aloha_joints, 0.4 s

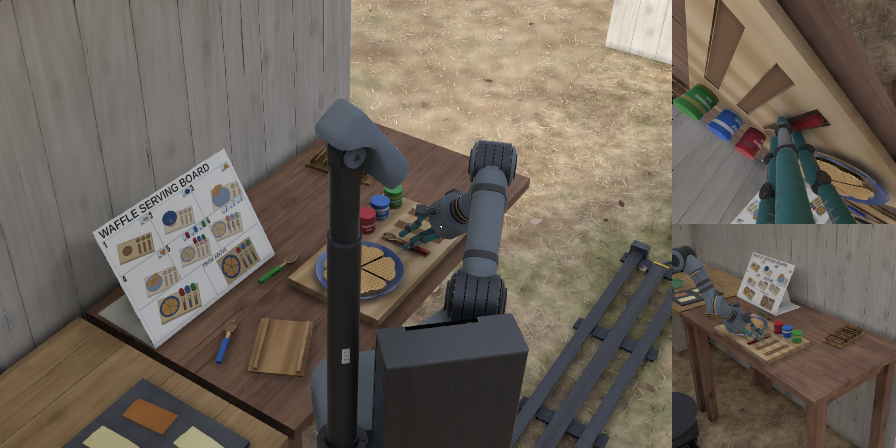R joints 55 -34 51 98 66 45 -55, 658 -134 46, 48 47 -74, -53 -52 -67, 25. Torso joints 739. Base. Camera -1082 364 1468, 78 -14 -61, -17 -98 0
[0.965, -0.589, 0.898, 1.717, 1.151, 0.793, -0.960, 0.20, 0.739, 0.000, 0.000, 0.000]

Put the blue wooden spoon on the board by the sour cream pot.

[0.953, -0.580, 0.831, 1.734, 1.087, 0.806, -0.904, 0.38, 0.739, 0.000, 0.000, 0.000]
